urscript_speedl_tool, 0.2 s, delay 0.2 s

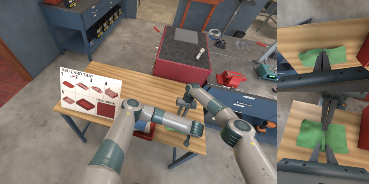R 375 831 442, -6 95 -31, -98 1 21, 24. L 360 832 356, 9 92 38, -98 0 22, 3. Base. Camera 1650, 6 78 62, 100 -8 0

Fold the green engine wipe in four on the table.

speedl(in_tool([-0.009, 0.000, 0.014, 0.00, 0.00, 0.00]), a=5) # right
rq_move(207) # right
speedl(in_tool([0.000, 0.000, 0.000, 0.00, 0.00, 0.00]), a=5) # left
rq_move(244) # left
set_base([0.000, 0.000, 0.00])
